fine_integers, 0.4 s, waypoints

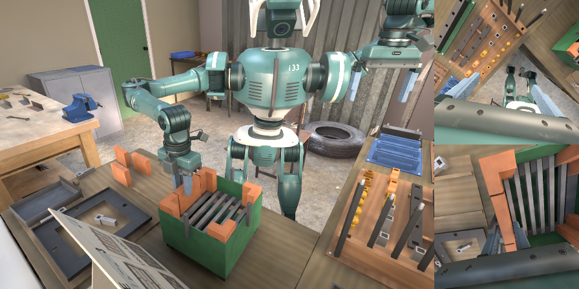R 482 -254 160, 0 1 -100, 41 91 1, 28. L 340 241 395, 0 0 -100, 0 -100 0, 110. Base. Camera 972 -78 574, -87 -14 -48, -14 99 -2
48223,-25374,16031,6633,30684,93,2846,33955,24113,39505,31411,-2,-3,11000,0,0,0

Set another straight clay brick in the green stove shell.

47986,-25728,20067,6569,30708,79,2846,33960,24121,39496,31412,-2,-2,11000,-21,-16,-1
